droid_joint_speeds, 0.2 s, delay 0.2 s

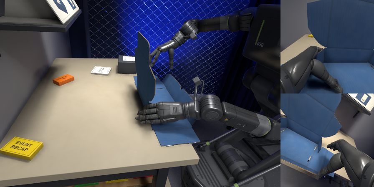R joints 66 53 -70 122 36 -70 72, 494 -167 908, 14 15 -98, 99 0 14, 96, tips 15 -9 124, 21 100 126, 4 103 125, -13 104 122, -28 102 104. L joints 21 12 -15 92 30 -38 35, 596 93 818, 35 -67 -65, -93 -24 -26, 96, tips 27 33 112, 21 -78 124, 4 -106 125, -14 -121 117, -32 -112 97. Torso joints 269. Base. Camera 780 648 1234, -19 -84 -50, -98 18 8

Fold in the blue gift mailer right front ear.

[-0.01, -0.01, -0.04, 0.11, -0.12, -0.16, 0.02, 0.00, 0.000, 0.000, 0.000, 0.000, 0.000, 0.000, 0.000, 0.000, 0.000, 0.000, 0.000, 0.000, 0.000, 0.000, 0.000, 0.00, 0.00, 0.00, 0.00, 0.00, 0.00, 0.00, 0.00, 0.000, 0.000, 0.000, 0.000, 0.000, 0.000, 0.000, 0.000, 0.000, 0.000, 0.000, 0.000, 0.000, 0.000, 0.000, 0.000, 0.000, 0.000, 0.00]
